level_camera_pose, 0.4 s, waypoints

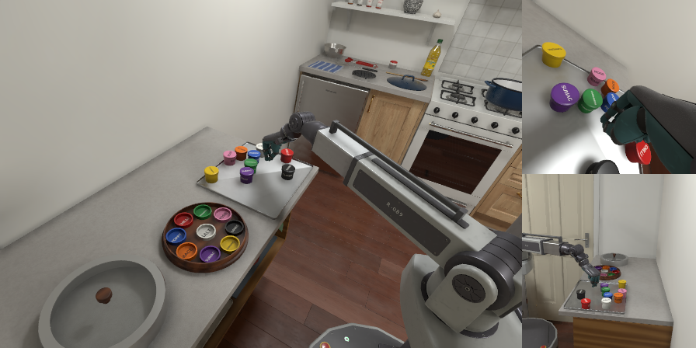R 89 622 938, 0 100 0, -68 0 73, 0, tips 16 49 119, 24 55 121, 5 47 121, -8 28 64, -17 31 56. Camera 1565, 5 60 80, 100 -9 0
R522655484500600500432500573000t500500500i500500500m500500500r500500500l500500500

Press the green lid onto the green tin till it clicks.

R505657487500600500432500573000t499497500i500498499m501502501r499501501l501500503
